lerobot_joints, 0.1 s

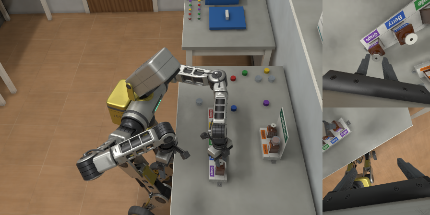R joints 1 122 35 118 -45 101 -138, 281 -290 326, 0 0 -100, 0 -100 0, 110. L joints 99 -1 -95 77 -86 81 48, 454 -93 123, 13 -7 -99, 50 87 0, 34. Torso joints 394. Base. Camera 588 -893 1469, -30 58 -76, 92 37 -8
{"right_j1.pos": 0.9, "right_j2.pos": 122.1, "right_j3.pos": 34.5, "right_j4.pos": 117.7, "right_j5.pos": -44.6, "right_j6.pos": 100.9, "right_j7.pos": -137.7, "right_grip.pos": 100, "left_j1.pos": 99.1, "left_j2.pos": -0.8, "left_j3.pos": -95.4, "left_j4.pos": 77.0, "left_j5.pos": -86.2, "left_j6.pos": 81.0, "left_j7.pos": 47.9, "left_grip.pos": 31, "t1.pos": 394.1, "forward.pos": 0.0, "left.pos": 0.0, "turn_left.pos": 0.0}

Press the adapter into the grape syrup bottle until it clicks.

{"right_j1.pos": 0.9, "right_j2.pos": 122.1, "right_j3.pos": 34.5, "right_j4.pos": 117.7, "right_j5.pos": -44.6, "right_j6.pos": 100.9, "right_j7.pos": -137.7, "right_grip.pos": 100, "left_j1.pos": 98.9, "left_j2.pos": -3.7, "left_j3.pos": -94.6, "left_j4.pos": 70.1, "left_j5.pos": -81.9, "left_j6.pos": 86.0, "left_j7.pos": 43.5, "left_grip.pos": 31, "t1.pos": 394.1, "forward.pos": 0.0, "left.pos": 0.0, "turn_left.pos": 0.0}
